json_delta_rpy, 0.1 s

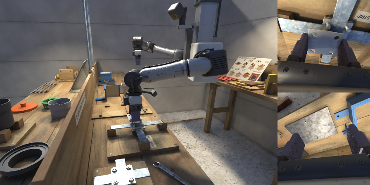R 483 -84 262, 0 0 -100, 0 100 0, 94. L 491 566 91, 0 0 -100, -22 97 0, 61. Base. Camera 462 1196 394, 1 -96 -29, -100 -1 0

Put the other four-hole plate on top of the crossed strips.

{"left": {"position": {"x": -4.2, "y": 6.2, "z": -2.9}, "grip": 0.55}}
